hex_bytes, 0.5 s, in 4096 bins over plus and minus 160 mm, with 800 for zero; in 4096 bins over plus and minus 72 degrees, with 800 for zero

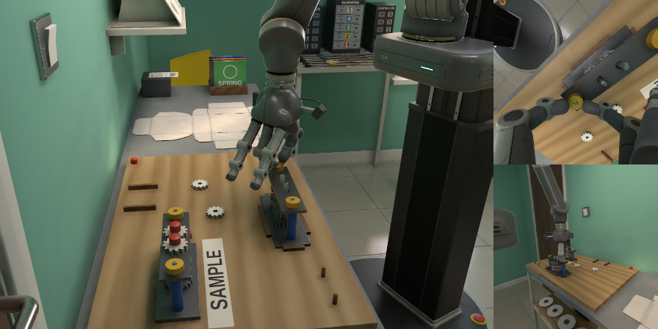R 69 440 928, 0 100 0, -60 0 -80, 20, tips 0 -23 159, 30 124 157, 0 20 161, -30 124 157. Base. Camera 555, 0 43 90, 100 0 0

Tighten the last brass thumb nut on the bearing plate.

8057FD7FE801804D2BFA78008867B880075F87F80073478080075D87F800800800
